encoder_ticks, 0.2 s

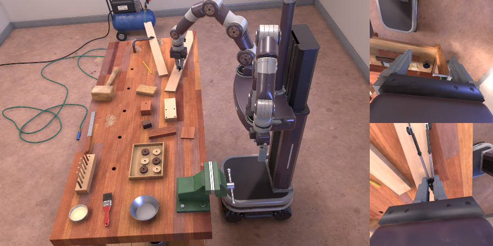R joints 23 25 14 98 2 43 -105, 436 -344 643, 1 2 -100, -99 17 -1, 16. L joints 80 -9 10 133 0 47 -80, 102 416 723, 0 -1 -100, 0 100 -1, 94. Torso joints 640. Camera 339 1318 1752, 5 -72 -69, -100 1 -8
2312,2335,2206,3158,2071,2539,854,16,2954,1947,2165,3556,2049,2578,1141,94,640

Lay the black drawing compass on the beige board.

2381,2387,2188,3088,2064,2572,795,11,2954,1947,2165,3556,2048,2578,1142,94,640
